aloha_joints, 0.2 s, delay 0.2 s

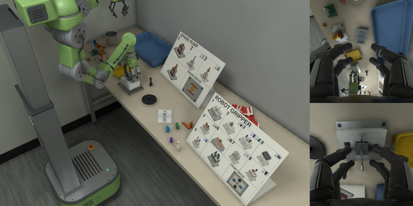R joints -22 -8 38 79 126 139 59, 450 -50 81, 1 0 -100, 0 100 0, 44, tips 18 -28 146, 18 32 147, -18 27 147, -18 -25 147. L joints 10 22 75 21 105 165 -100, 586 288 321, 0 0 -100, 97 -26 0, 40, tips 18 28 146, 18 -28 146, -18 -28 146, -18 28 147. Torso joints 794. Base. Camera -256 -1252 1124, 43 60 -68, 81 -59 -1
[0.176, 0.383, 1.312, 0.372, 1.830, 2.877, -1.752, 0.31, 0.018, 0.028, 0.146, 0.018, -0.028, 0.146, -0.018, -0.028, 0.146, -0.018, 0.028, 0.147, -0.385, -0.139, 0.665, 1.383, 2.201, 2.432, 1.022, 0.35, 0.018, -0.028, 0.146, 0.018, 0.032, 0.147, -0.018, 0.027, 0.147, -0.018, -0.025, 0.147, 0.794, 0.000, 0.000, 0.000]

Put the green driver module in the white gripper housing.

[0.176, 0.382, 1.314, 0.371, 1.829, 2.878, -1.752, 0.31, 0.018, 0.027, 0.146, 0.018, -0.028, 0.146, -0.018, -0.028, 0.146, -0.018, 0.028, 0.146, -0.307, -0.229, 0.852, 1.380, 2.049, 2.608, 0.826, 0.31, 0.018, -0.028, 0.146, 0.018, 0.027, 0.147, -0.018, 0.028, 0.147, -0.018, -0.028, 0.147, 0.794, 0.000, 0.000, 0.000]
